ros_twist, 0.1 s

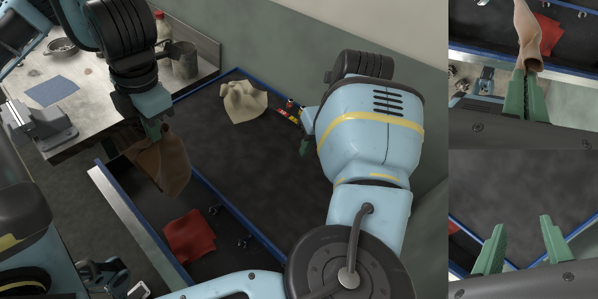R 583 -262 323, 5 9 -99, 84 -55 -1, 40. L 322 -45 394, 0 1 -100, -2 -100 -1, 2. Base. Camera 188 -381 761, 44 45 -78, 73 -69 1

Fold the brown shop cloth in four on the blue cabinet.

right_twist: {linear: {x: 0.000, y: 0.000, z: 0.000}, angular: {x: 0.00, y: 0.00, z: 0.00}}
right_gripper: {position: 0.040}
left_twist: {linear: {x: 0.000, y: 0.000, z: 0.000}, angular: {x: 0.00, y: 0.00, z: 0.00}}
left_gripper: {position: 0.000}
cmd_vel: {linear: {x: 0.000, y: 0.000}, angular: {z: 0.00}}
